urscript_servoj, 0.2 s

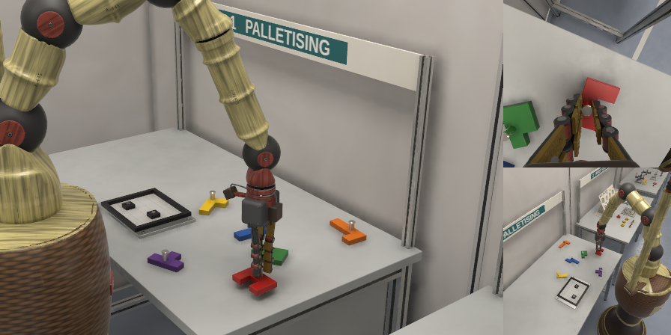R joints -3 24 36 97 0 22 40, 537 26 57, 0 0 -100, -60 -80 0, 15. Torso joints 348. Base. Camera 306 -1392 888, 14 92 -38, 99 -14 1
servoj([-0.0510, 0.4244, 0.6364, 1.6977, -0.0064, 0.3771, 0.7028])
rq_move(226)
set_torso([0.348])
set_base([0.000, 0.000, 0.0000])

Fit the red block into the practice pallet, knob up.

servoj([-0.1080, 0.3429, 0.6361, 1.7662, 0.0037, 0.3887, 0.5615])
rq_move(240)
